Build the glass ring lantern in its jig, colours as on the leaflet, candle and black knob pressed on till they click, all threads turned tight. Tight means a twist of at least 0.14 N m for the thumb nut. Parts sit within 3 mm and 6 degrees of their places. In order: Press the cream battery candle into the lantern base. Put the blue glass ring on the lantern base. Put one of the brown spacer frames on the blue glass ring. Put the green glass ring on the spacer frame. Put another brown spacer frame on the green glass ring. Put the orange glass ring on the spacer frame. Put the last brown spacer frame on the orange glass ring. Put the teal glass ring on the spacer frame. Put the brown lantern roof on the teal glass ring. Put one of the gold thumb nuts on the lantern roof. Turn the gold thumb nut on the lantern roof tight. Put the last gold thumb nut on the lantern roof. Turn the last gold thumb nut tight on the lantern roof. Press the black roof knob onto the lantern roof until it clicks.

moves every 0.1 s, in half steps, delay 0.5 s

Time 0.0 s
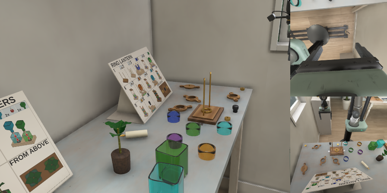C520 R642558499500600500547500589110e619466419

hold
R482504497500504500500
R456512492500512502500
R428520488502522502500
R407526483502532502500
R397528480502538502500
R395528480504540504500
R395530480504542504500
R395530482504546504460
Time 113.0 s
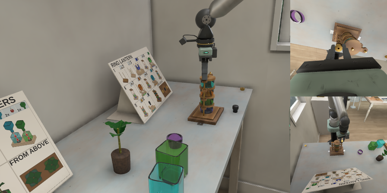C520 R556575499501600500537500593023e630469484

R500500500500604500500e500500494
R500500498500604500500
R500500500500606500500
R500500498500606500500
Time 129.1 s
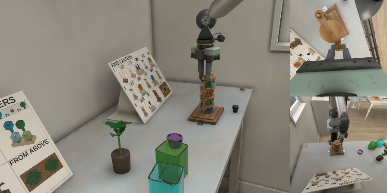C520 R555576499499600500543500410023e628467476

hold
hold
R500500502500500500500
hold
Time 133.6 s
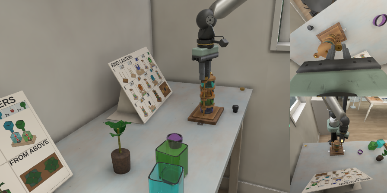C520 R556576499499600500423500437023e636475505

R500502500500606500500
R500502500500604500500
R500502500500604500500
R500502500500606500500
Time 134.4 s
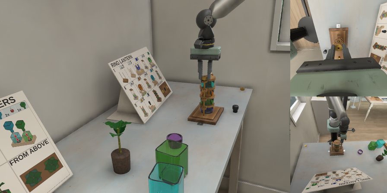C520 R556576499500600500421500561023e633470492

R500502502500604500500
R498502502500606500500e496498492
R498502502500606500500
R500502502500606500500
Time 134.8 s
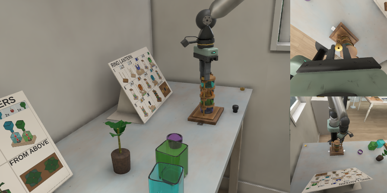C520 R556576499501600500489500599023e631469486

R502502500500606500500
R502502500500604500500
R502502500500604500500
R502502500500606500500
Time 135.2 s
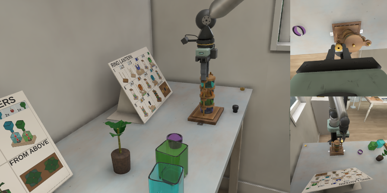C520 R556576499500600500564500577023e630468484

R502502502500606500500
R502502502500604500500
R502502502500606500500
R502502500500606500500
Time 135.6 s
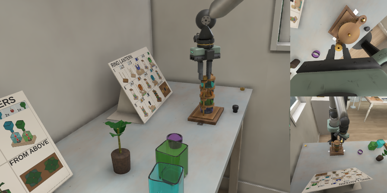C520 R556576499500600499600500508023e629468480

R502502500500606500500
R502502500500598500500e498500498
R502502500500560498500
R502502500500522498500
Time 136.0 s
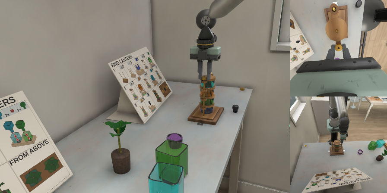C520 R556576499499600499575500434023e628468477

R500500500500504500500
hold
R500500500500498500510
hold
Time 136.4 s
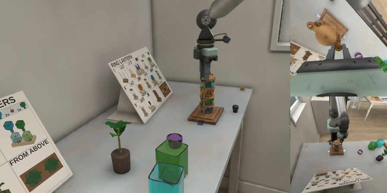C520 R556576499499600500518500402023e628467476

hold
hold
R500500500500494500500
R500500500500458500500
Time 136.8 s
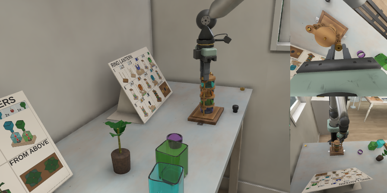C520 R556576499499600500517500401026e628467476

R500500500500420500500
R500500500500402500500
R500500500500400500500
R500500500500400500500
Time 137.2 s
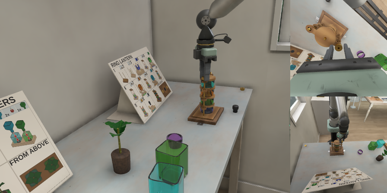C520 R556576499499600500519500402033e628467476

R500500500500400500500
R500500500500400500500
R500500500500400500500
R500500500500400500500
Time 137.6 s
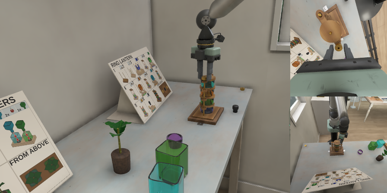C520 R556576499500600500576500435033e629468478

R500500500500400500500e505504518
R500502500500398500500
R502502502500400500500
R500500500500400500500
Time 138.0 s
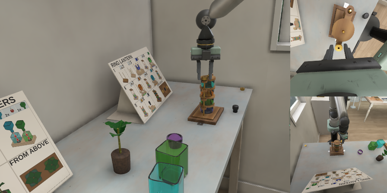C520 R556576499500600499600500506033e629468480

R500500500500400500500
R500500500500400500500
R500500500500400500500
R500500500500400500500e505504522
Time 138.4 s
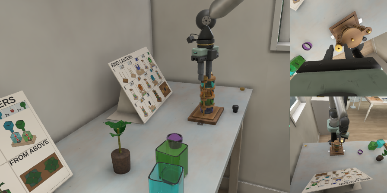C520 R556576499500600500568500574033e630468483

R500500500500400500500
R502500500500400500500
R500500500500398500500
R500500500500400500500
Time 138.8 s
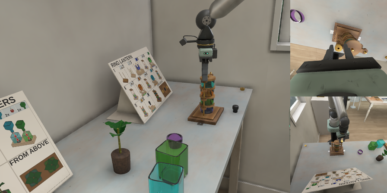C520 R556576499500600500498500600033e631469486

R500500500500408500500
R500500500500442500500
hold
hold
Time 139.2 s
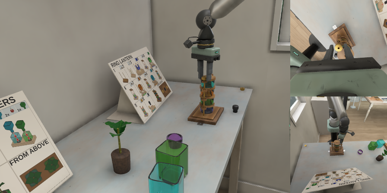C520 R556576499500600500429500570033e632470491

R500500500500500500500
hold
R500500500500500500483
hold
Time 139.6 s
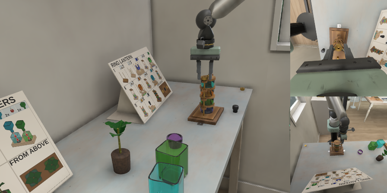C520 R556576499500600500405500533033e633471494

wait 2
R500500500500508500500
R500500500500546500492e498498494
R500500500500586500500
R500500500500604500500
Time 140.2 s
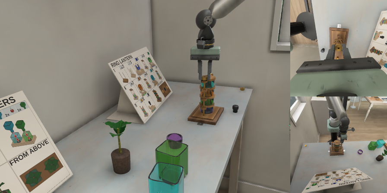C520 R556576499500600500405500532023e633471494

R500500500500606500500
R500500500500606500500
R500500500500606500500
R500500500500608500500
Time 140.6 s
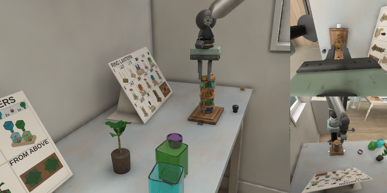C520 R556576499500600500416500554023e632470492

R500500500500608500500
R500500500500606500500
R500500500500606500500
R500500500500608500500
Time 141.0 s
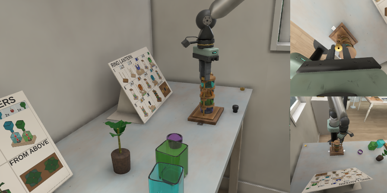C520 R556576499500600500481500598023e631469486

R500500500500608500500e496500494
R500500500500606500500
R500500500500606500500
R500500500500606500500
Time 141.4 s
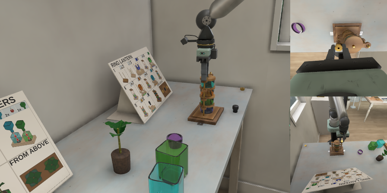C520 R556576499500600500558500581023e630468482

R500500500500608500500
R500500500500608500500
R500500500500608500500
R500500500500606500500
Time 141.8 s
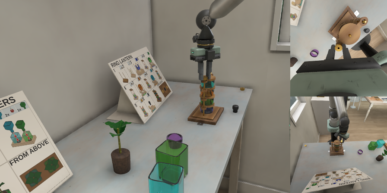C520 R556576499500600500599500513023e629468480

R500500500500602500500
R500500500500586500500
R500500500500566500500
R500500500500546500500
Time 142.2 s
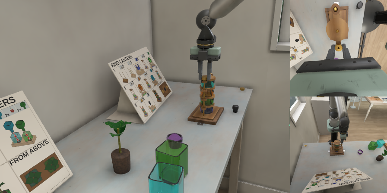C520 R556576499500600500577500437023e628468477

R500500500500532500500
R502500500500520500500
hold
hold
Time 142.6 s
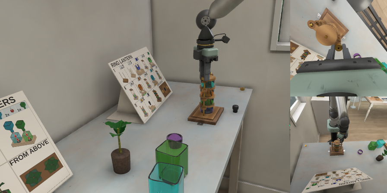C520 R556576499500600500519500402023e627468475

R500500500500502500513
hold
hold
hold
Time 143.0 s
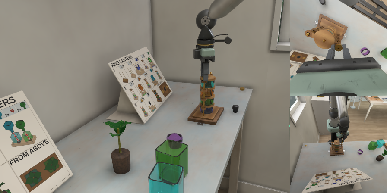C520 R556576499500600500500500400024e627467475

hold
hold
R502474502500496500500
R506450508500490500500
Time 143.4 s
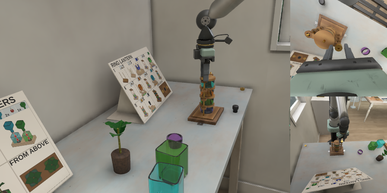C520 R556576499500600500499500400037e627468475

R527450531500476500500
R548468556500462500500
R564492572500452500500
R569514578500444500500
R567528580500438500500
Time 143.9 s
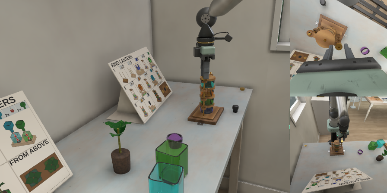C520 R556571500499600500502500400037e630466474

R567532578500434498508
R567534576500430498500
R565538576500428500500
R565540576500426500500e505508542
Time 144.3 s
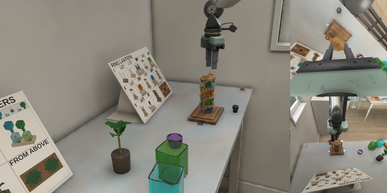C520 R567568512499600500531500405037e636465474

R565542574500424500500
R565542574500424500500
R563542574502424500500
R563542574502424500500
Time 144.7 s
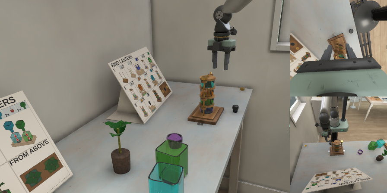C520 R583576531499600499578500437045e638466481

R563542574500424500500
R563544574500428500500
R565546574502430500500
R563544574502432500500e532532569
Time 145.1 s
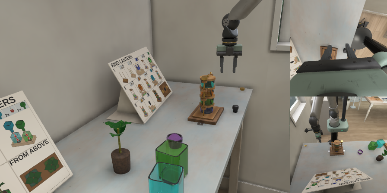C520 R598585548500600499599500490045e639469492

R563544574502436500500e538536569
R563548574502442500500e538540567
R560548570500450500500
R548544556500462498500
